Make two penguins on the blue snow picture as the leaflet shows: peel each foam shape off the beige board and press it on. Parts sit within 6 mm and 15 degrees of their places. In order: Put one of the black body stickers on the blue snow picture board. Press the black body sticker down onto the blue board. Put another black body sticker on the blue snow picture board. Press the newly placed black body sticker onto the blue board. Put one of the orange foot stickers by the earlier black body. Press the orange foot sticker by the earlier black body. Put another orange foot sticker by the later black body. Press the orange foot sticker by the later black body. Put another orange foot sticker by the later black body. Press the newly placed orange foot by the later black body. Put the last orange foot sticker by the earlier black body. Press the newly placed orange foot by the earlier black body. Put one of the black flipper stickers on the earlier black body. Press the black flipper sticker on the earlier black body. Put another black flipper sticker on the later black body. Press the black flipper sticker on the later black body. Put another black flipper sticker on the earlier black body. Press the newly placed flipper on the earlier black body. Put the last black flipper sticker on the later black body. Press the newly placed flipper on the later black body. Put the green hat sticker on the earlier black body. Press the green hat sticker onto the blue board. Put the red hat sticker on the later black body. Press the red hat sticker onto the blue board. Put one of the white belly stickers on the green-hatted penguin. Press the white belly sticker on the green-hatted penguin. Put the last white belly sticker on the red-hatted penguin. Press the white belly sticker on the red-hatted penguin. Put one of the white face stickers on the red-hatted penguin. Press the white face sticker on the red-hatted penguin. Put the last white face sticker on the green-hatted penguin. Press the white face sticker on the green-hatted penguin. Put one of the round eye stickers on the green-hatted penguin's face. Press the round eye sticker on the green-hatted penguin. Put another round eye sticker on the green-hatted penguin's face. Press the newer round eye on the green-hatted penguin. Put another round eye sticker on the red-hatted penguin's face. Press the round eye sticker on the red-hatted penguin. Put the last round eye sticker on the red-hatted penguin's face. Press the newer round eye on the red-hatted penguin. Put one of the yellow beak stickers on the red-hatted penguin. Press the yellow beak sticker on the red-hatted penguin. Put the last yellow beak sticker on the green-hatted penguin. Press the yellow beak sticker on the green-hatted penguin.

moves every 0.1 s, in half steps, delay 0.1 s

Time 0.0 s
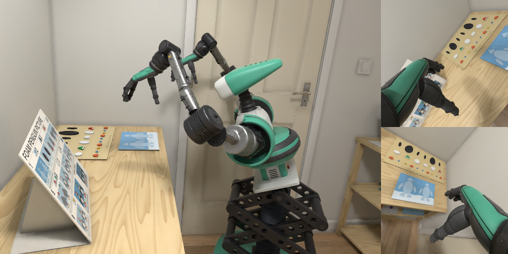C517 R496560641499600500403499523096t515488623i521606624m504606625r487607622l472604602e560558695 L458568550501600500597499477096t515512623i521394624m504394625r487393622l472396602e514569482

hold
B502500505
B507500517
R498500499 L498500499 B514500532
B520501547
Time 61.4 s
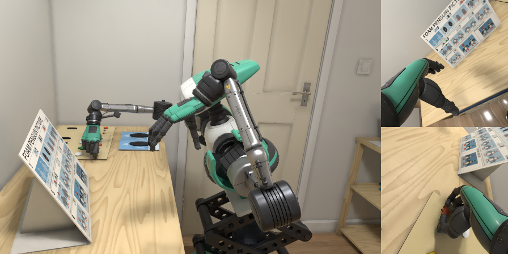C517 R405639572500600499516499401010t517530605i517566607m507544566r490542559l478541554e471599634 L494573445500600500599500513096t515512623i521394624m504394625r487393622l472396602e552590407

R500488500t500502500i500497500
R503484499
R513476506
R526468518500502500500t501503499m500500501r500500501
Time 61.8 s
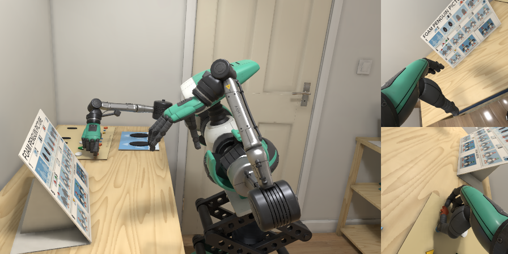C517 R405636573500600499516499401010t517529606i518564608m507544566r490542559l478541554e472598635 L494573445500600500599500513096t515512623i521394624m504394625r487393622l472396602e552590407

R548466535500504500500l500500501
R567472548500506500500e562488562
R577480555500508500500
R578484556499508497500
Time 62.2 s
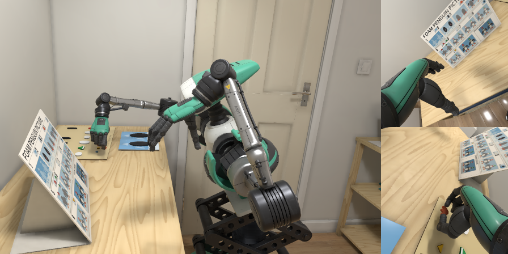C517 R414631579499600499513499401009t518530606i518564608m507544567r490542560l478541554e480597643 L494573445500600500599500513096t515512623i521394624m504394625r487393622l472396602e552590407

R580490557499508497500
R578492556499508497500
R580494557501508498500t500503499i500497499
R580496557501506498500
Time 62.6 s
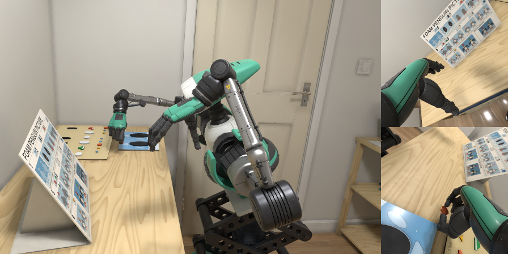C517 R431628591499600499507499400009t518530606i518564608m507544567r490542560l478541555e498596655 L494573445500600500599500513096t515512623i521394624m504394625r487393622l472396602e552590407

R580500557499506497500r499500499l501500499
R578502556498508499500m500500499
R578506556498508499500e604502515
R577510555499506497500e599508507
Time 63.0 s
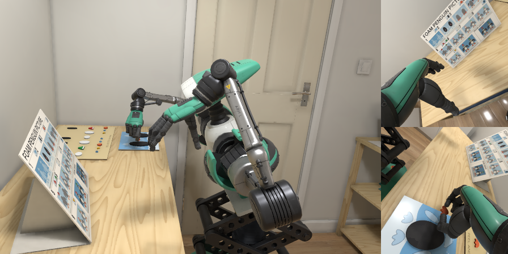C517 R448628603499600499501499400009t517530606i518564608m507544567r490542559l479541554e519595662 L494573445500600500599500513096t515512623i521394624m504394625r487393622l472396602e552590407

R561518542499506497500e582504500
R541522528e556498497
R521516515
hold
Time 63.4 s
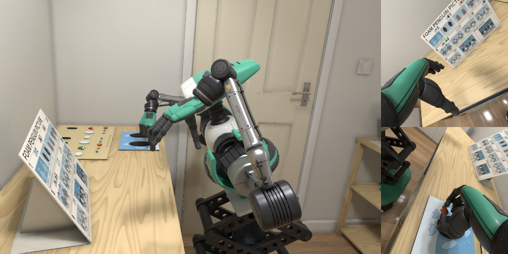C517 R461632613499600499497499400009t517530606i518564608m507544566r490542559l479541554e537596662 L495573445500600500599500513096t515512623i521394624m504394625r487393622l472396602e552590407

R502500501
hold
R500502500
R499514502
R499524502
